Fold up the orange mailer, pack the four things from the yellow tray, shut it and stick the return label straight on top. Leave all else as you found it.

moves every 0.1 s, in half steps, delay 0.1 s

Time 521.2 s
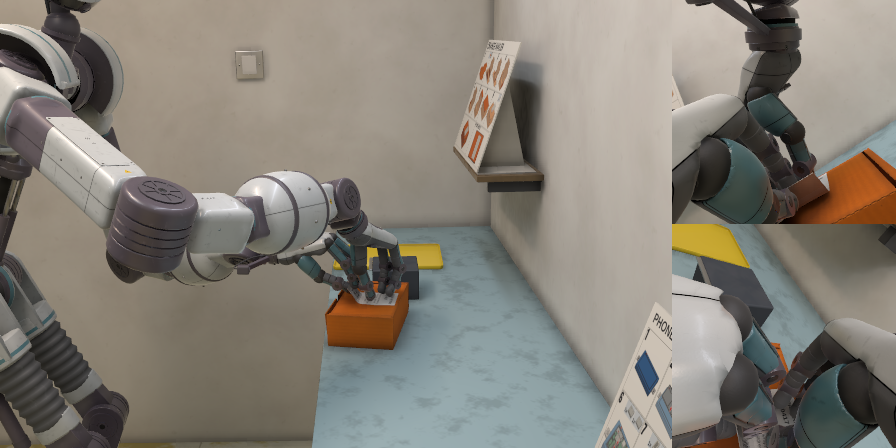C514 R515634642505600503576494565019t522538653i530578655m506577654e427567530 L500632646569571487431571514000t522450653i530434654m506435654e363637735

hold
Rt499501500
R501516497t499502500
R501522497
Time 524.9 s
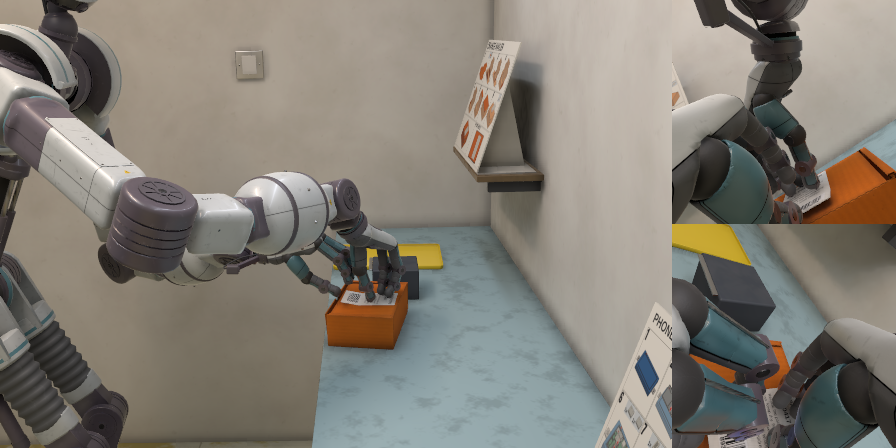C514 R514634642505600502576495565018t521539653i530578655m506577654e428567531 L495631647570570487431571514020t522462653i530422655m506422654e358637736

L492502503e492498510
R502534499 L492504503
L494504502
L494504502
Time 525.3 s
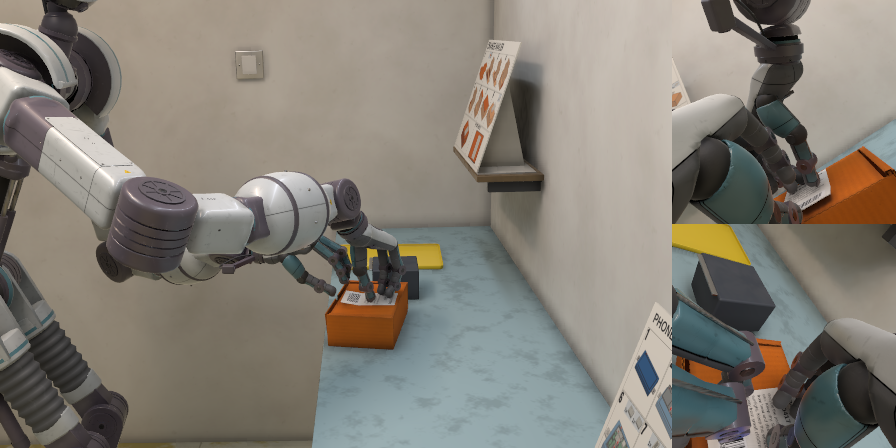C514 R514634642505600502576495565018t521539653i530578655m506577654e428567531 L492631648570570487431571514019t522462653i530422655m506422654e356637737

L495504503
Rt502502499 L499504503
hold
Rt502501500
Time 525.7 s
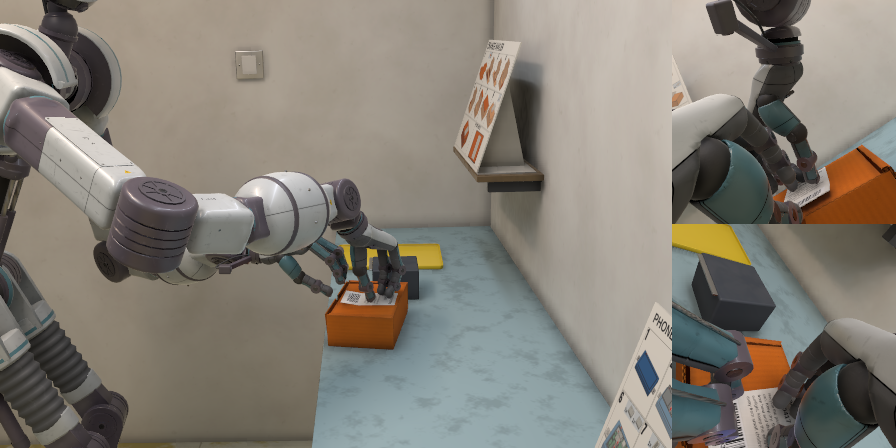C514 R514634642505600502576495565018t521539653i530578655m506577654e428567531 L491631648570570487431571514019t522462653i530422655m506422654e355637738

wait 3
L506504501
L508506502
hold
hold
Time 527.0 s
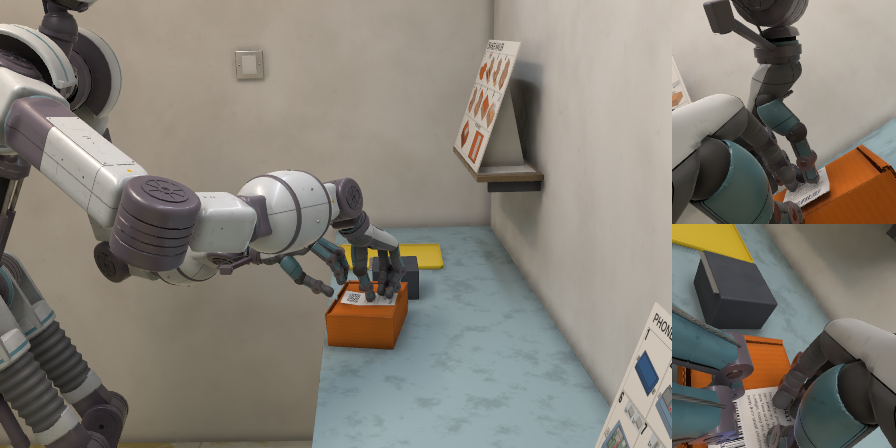C514 R515634642502600500575499566018t522539653i530577654m506577654e429567532 L491632648570570487431571514019t522462653i530422655m506422654e355637738

R503526501490498514500
R498526497491498508500t500501500m500502501
Rt499499500i501505502
Rm500504501
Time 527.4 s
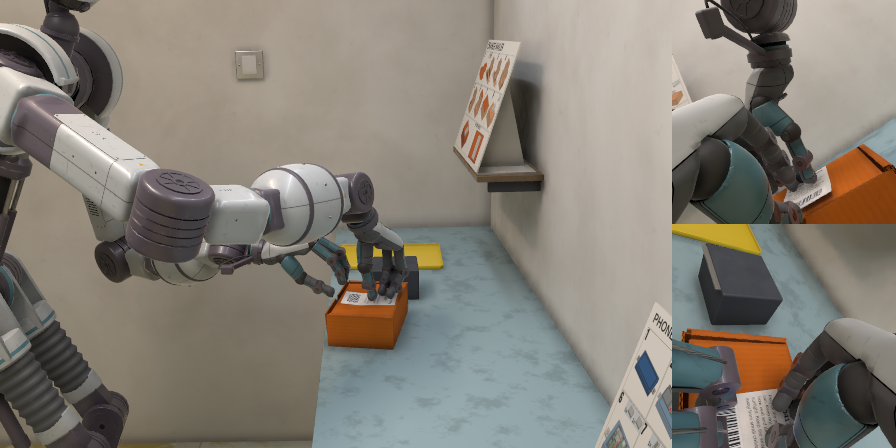C514 R516634643496600496574506567015t523539653i530574653m506575654e433565535 L492632649570571487431571514019t522462653i530422655m506422654e355637738

Rt499499500i501506502m499504501
hold
Ri500506502
Ri500507502m500503502
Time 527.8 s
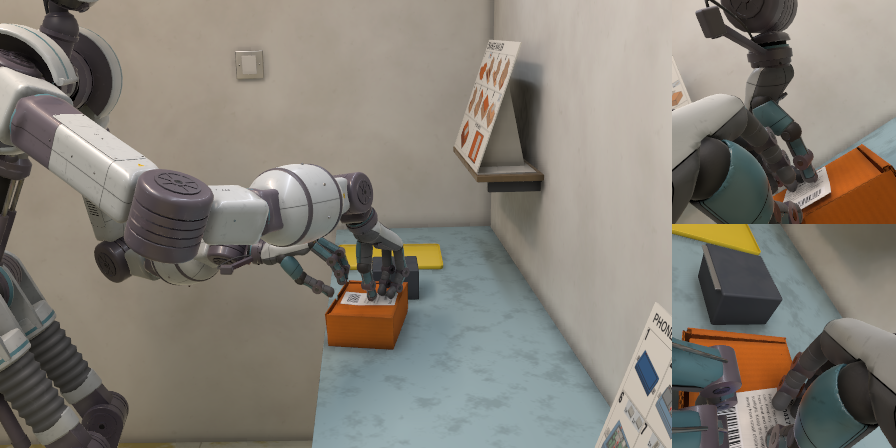C514 R515634643496600496574506567017t522539653i530575654m505577654e433565535 L491632648570571487431571514019t522462653i530422655m506422654e355637738

R497526495
hold
Ri500508503
R497524495 L496500505
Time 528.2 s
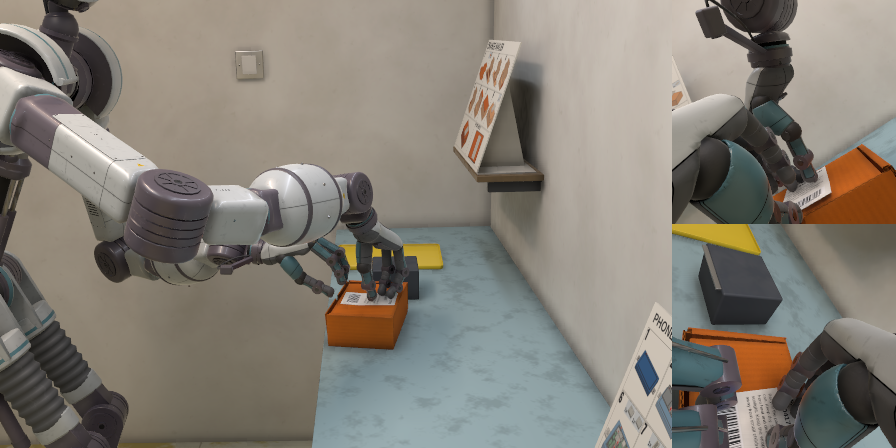C514 R515634643496600496574506567017t522539653i530575654m506578654e433565535 L491632648570570487431571514019t522462653i530422655m506422654e355637738

R495512496i500509503 L472492524
R492498498498500501500 L452482547t500501500
R477488501504500495500i501509502 L458474570e462482576
R461478507509498489500m500499500 L474470583e479472587
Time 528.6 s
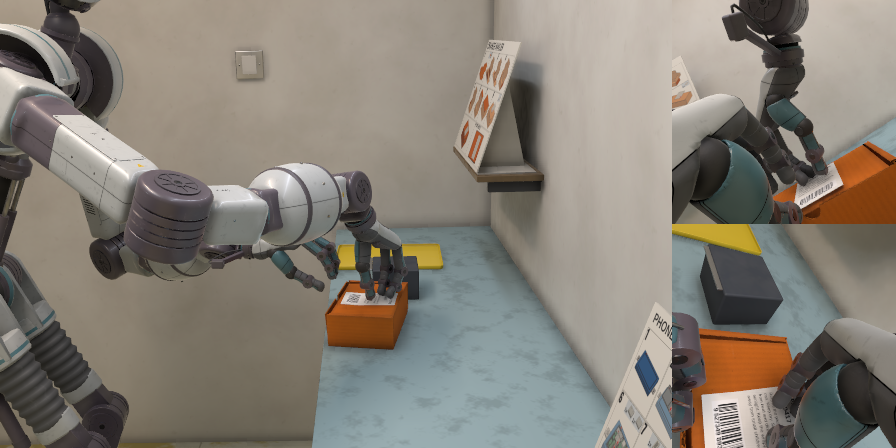C514 R514633643496600496574506567022t522539653i530581656m506580656e432565534 L485629655569571487431571514020t522462653i530422655m506422654e350636743

R451482509511498488500i500497499m500498499 L486470587e486468589
R449496510508500490500i499494498 L489472587e486464587
R455516511504500495500i499494498 L489472587e484462586
R465526512i500497499 L492472588500500500500e482456584
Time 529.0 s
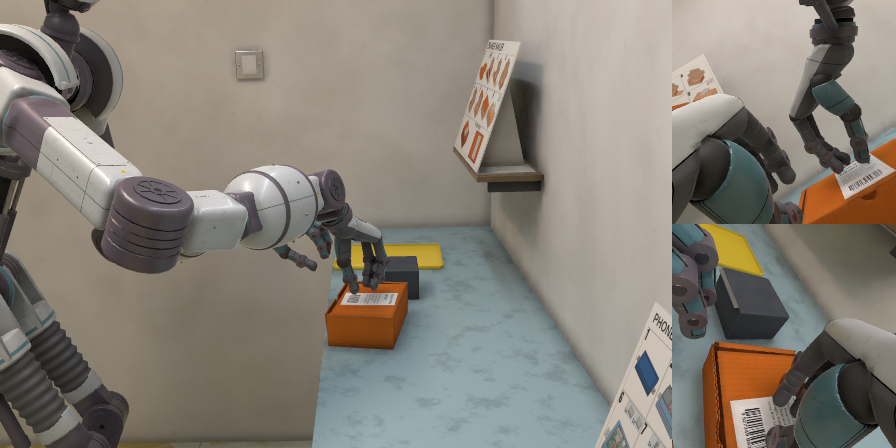C514 R505631645504600502574495567020t522538653i530580655m506578655e426566528 L482622673570571486431571514020t522463653i530422655m506422654e347630761

R480534509m500499500 L492472588e481452583
R491534504 L492474581e481454576
R499524498 L495486549
L500498517
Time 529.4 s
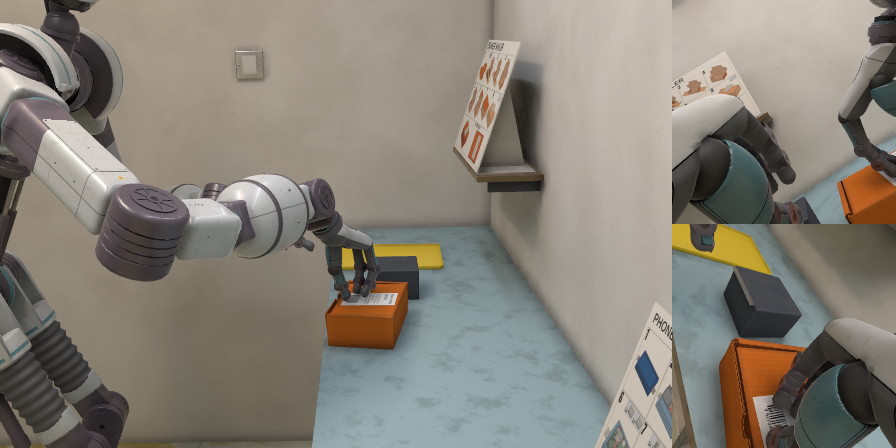C514 R501635647505600502574495567019t521538653i530578655m506578655e424569528 L480616690570570486431571514020t522463653i530422655m506422654e343620778

hold
hold
hold
R500520500
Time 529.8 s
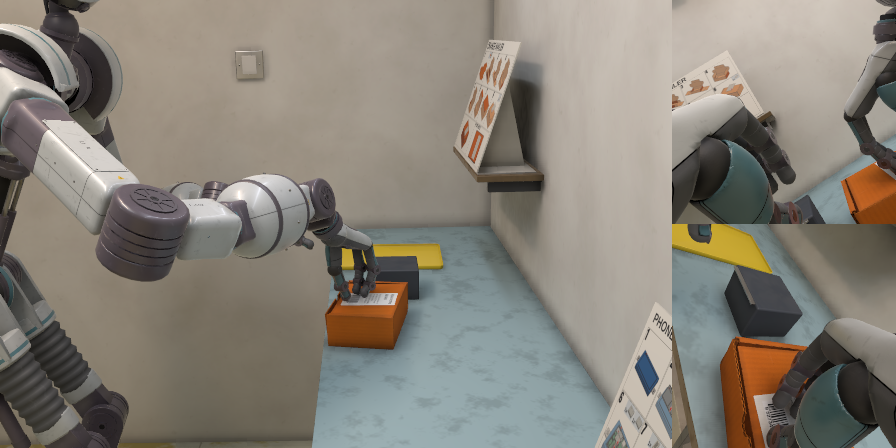C514 R501635647504600502574496567018t521540653i530578655m506577655e424569528 L480616690570570486431571514020t522463653i530422655m506422654e343619780

R500522500t501498501
R502524499 L503502501
hold
Rt502498501
Rt502497501
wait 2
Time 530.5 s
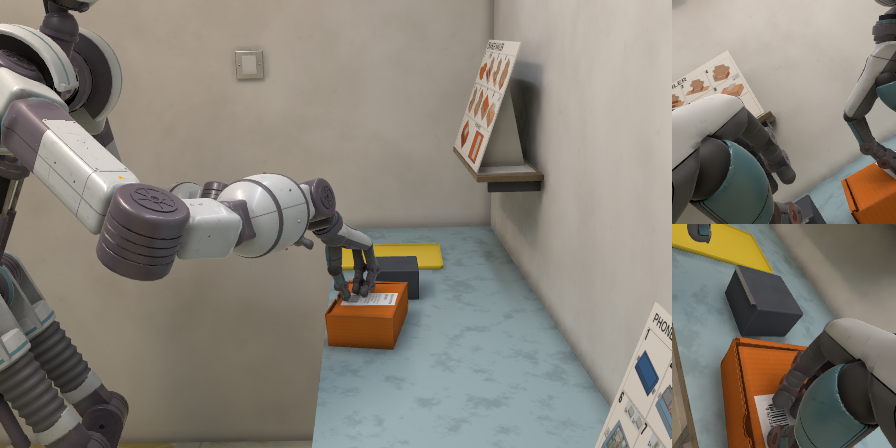C514 R501635647504600502574496567018t521539653i530578655m506577655e424569528 L480616690570570486431571514020t522463653i530422655m506422654e343619780

hold
R501522497
hold
Rt503497502
hold
Rt503496502
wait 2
R502512499t502495501
R502496499503502498500
R494464492
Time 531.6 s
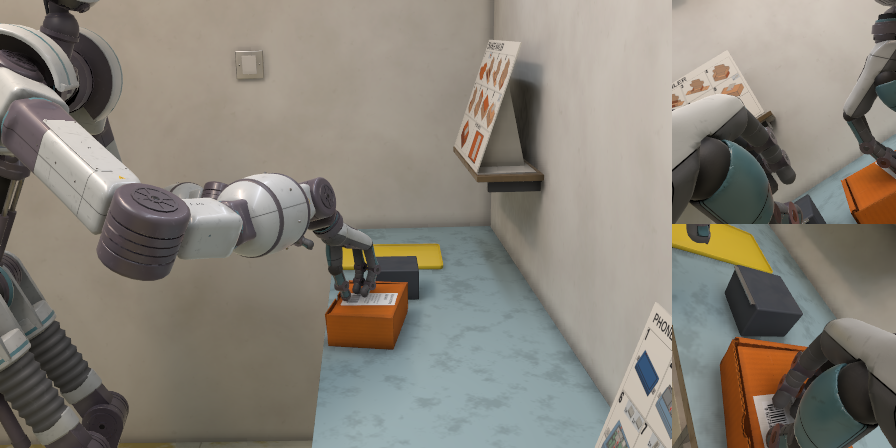C514 R501635647504600502574496567018t522539654i530578655m506577655e424569528 L480616690570570486431571514020t522463653i530422655m506422654e343619780

R485434481t501497500
R466424465t499502499
R449436450t498503499
R441444441e451452434
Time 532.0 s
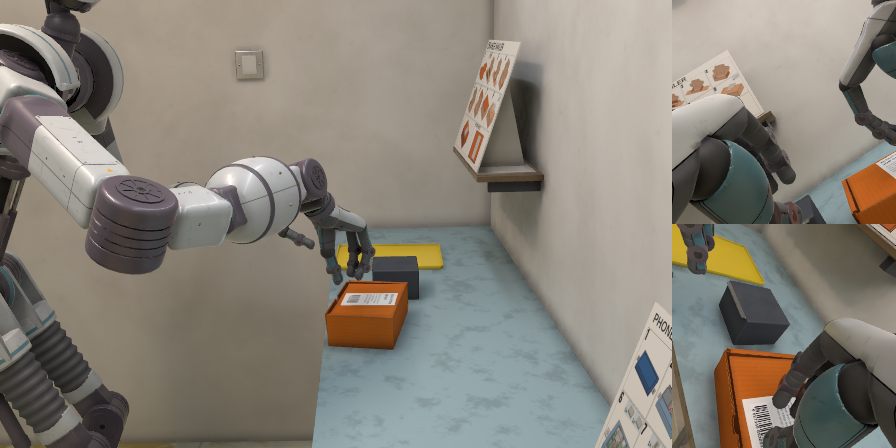C514 R497622642505600503574494567021t523536654i530578655m506577655e421565523 L480616691570570486431571514020t522463653i530422655m506422654e343619780

R441446438e446448435
R441446438
R443450444
R461468464
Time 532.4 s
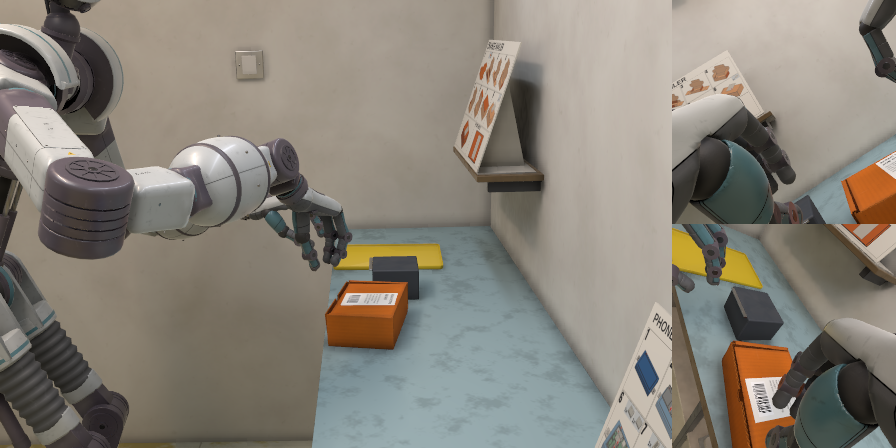C514 R485611629506600503574493567020t521538654i530578655m506577655e410555510 L480616690570570486431571514020t522463653i530422655m506422654e343619780

hold
hold
hold
hold
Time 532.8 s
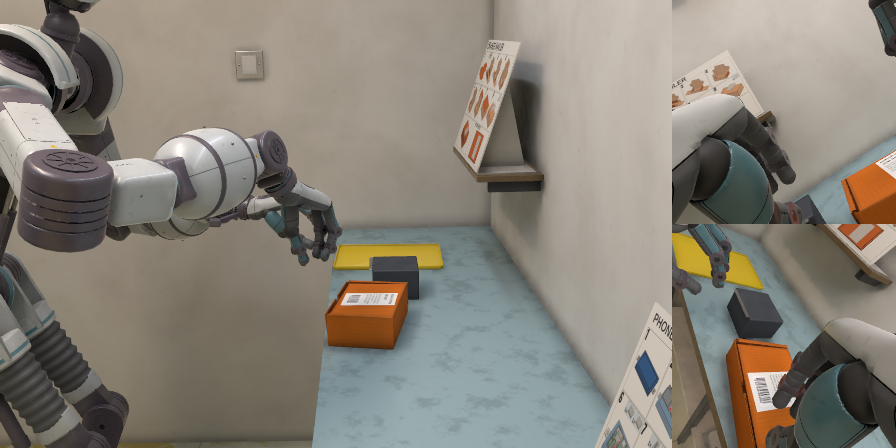C514 R481608627505600503574494567019t521538654i530578655m506577655e405551506 L480616690570570486431571514020t522463653i530422655m506422654e343619780

R495496496t500499500i500501500m500502500 L498496504t500501500i500498500m500498500
R490492492t500496500i500505500m500505500 L497492507t500505500i500495500m500495500
R487492492t500493500i500508500m500508500 L498488511t500508500i500492500m500492500
R488494493t500490500i500510500m500510500 L500488510t500510500i500490500m500490500
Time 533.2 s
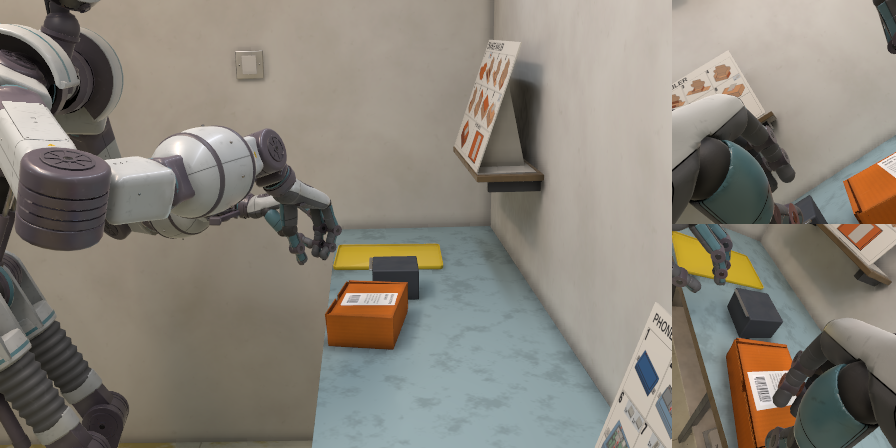C514 R480607625505600503574494567025t521535654i530581655m506581655e404551505 L480615691570570486431571514027t521466653i530418655m506418654e343619781

R489492495t500489500i500510500m500511500 L500488510t500511500i500489500m500489500
R490492492t500489500i500511500m500511500 L500490510t500511500i500489500m500489500
R490492492t500489500i500511500m500511500 L500490510t500511500i500489500m500489500
R488492493t500489500i500511500m500510500 L498490508t500511500i500490500m500489500
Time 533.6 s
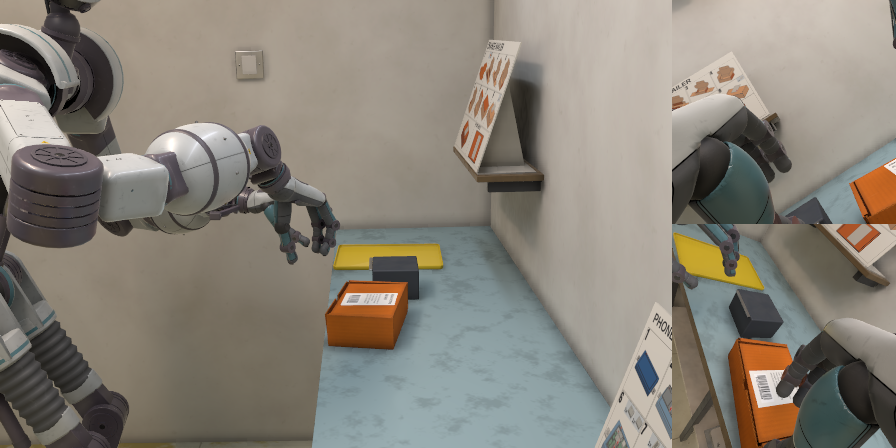C514 R478605624505600503574494567052t521522654i530595655m505595655e402549503 L480612693570570486431571514054t521479653i530404655m506404654e343617783

R488490493t500489500i500510500m500510500 L498488508t500511500i500489500m500489500
R488492493t500489500i500510500m500511500 L498488511t500511500i500489500m500489500
R490492492t500491500i500508500m500509500 L500488510t500508500
R490492492 L498490508
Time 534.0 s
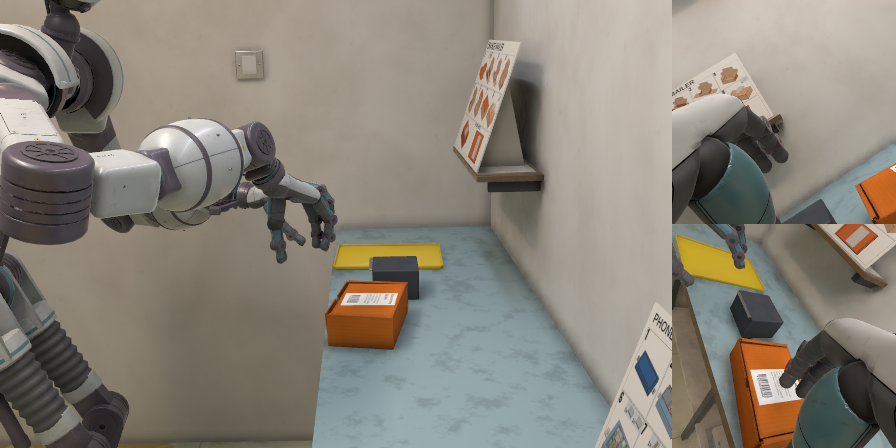C514 R476603623505600503574494567079t521508654i530608655m505609655e400548502 L480610696570570486431571514082t521493654i530390655m505390654e344615786

R490492492 L498490508
R489492495 L500488510
R489492495 L500488510
R489492495 L500488510
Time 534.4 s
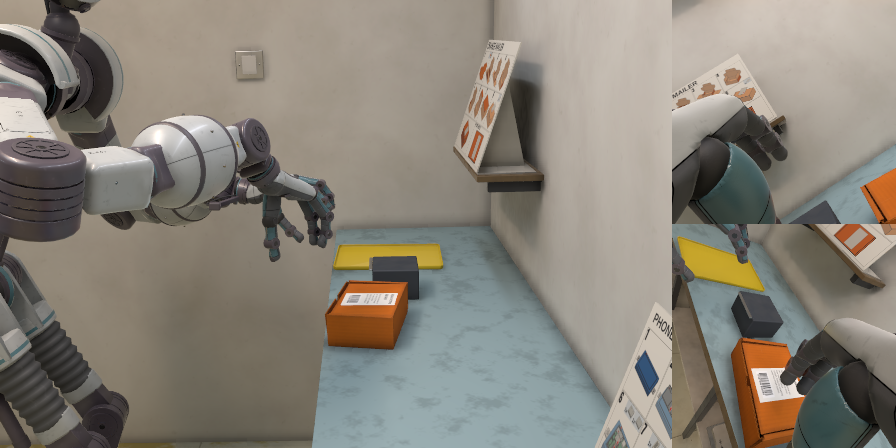C514 R473601622505600503574494567086t521504654i530611655m505612655e398546501 L480607697570570486431571514087t521495654i530389655m505388654e344613788

R492496496
hold
R500500500
hold
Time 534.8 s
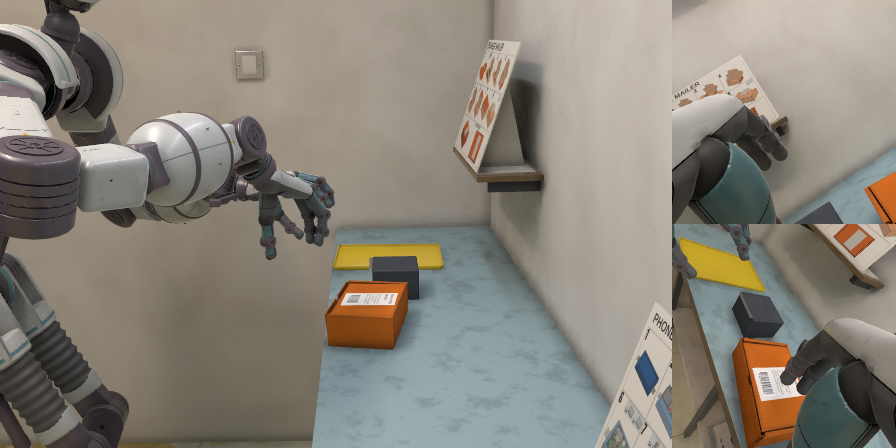C514 R472600621505600503574494567086t521504654i530611655m505612655e397545500 L480606698570570486431571514087t521495654i530389655m505388654e344612789

hold
hold
L497498499
L496498501
R498500501 L496498501
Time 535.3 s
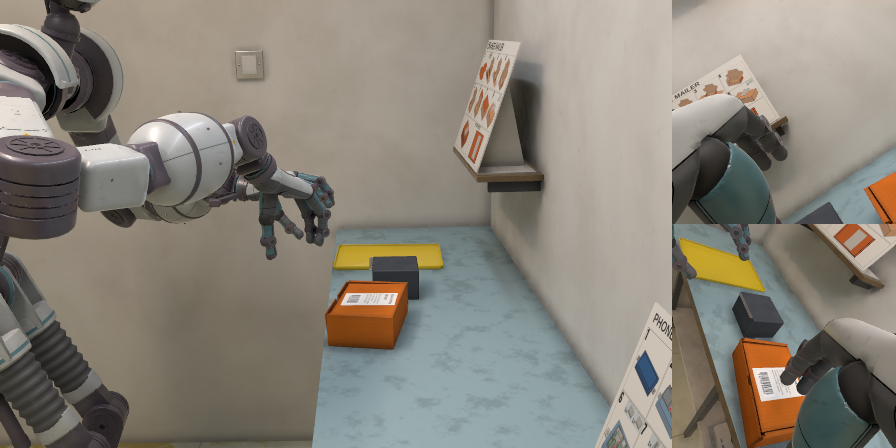C514 R472600621505600503574494567086t521504654i530611655m505612655e397545500 L479606698570570486431571514087t521495654i530389655m505388654e344612789

hold
hold
hold
hold
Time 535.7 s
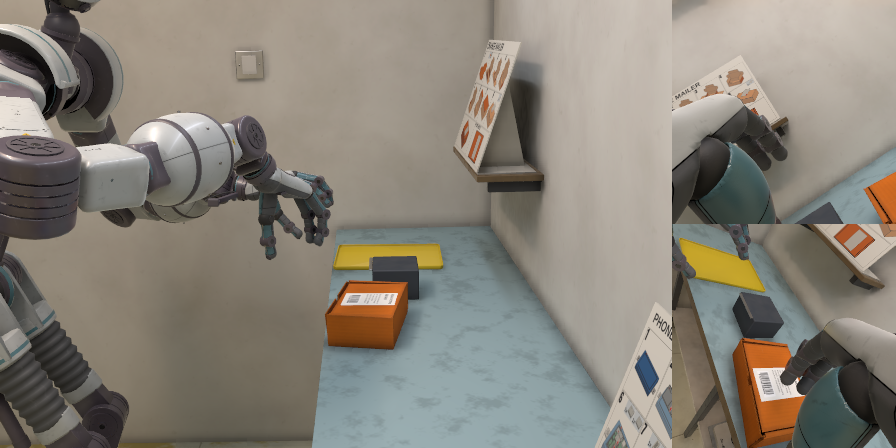C514 R472600621505600503574494567086t521504654i530611655m505612655e397545500 L479606698570570486431571514087t521495654i530389655m505388654e344612789

hold
hold
hold
hold
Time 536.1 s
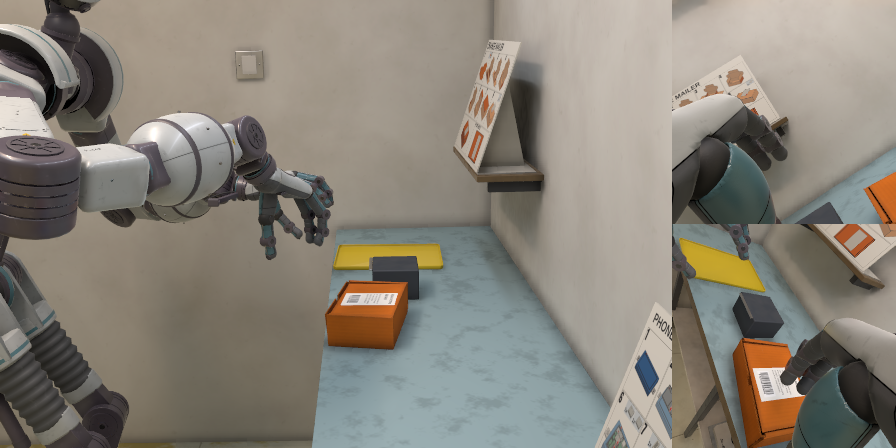C514 R472600621505600503574494567086t521504654i530611655m505612655e397545500 L479606698570570486431571514087t521495654i530389655m505388654e344612789

hold
hold
hold
hold
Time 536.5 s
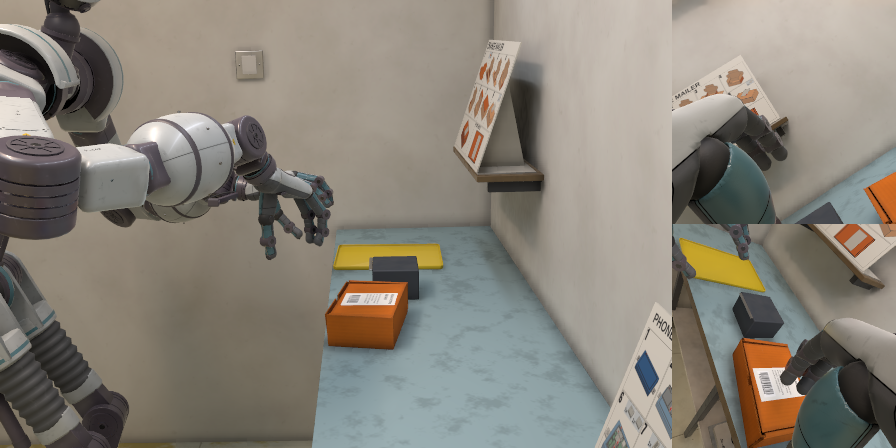C514 R472600621505600503574494567086t521504654i530611655m505612655e397545500 L479606698570570486431571514087t521495654i530389655m505388654e344612789

done
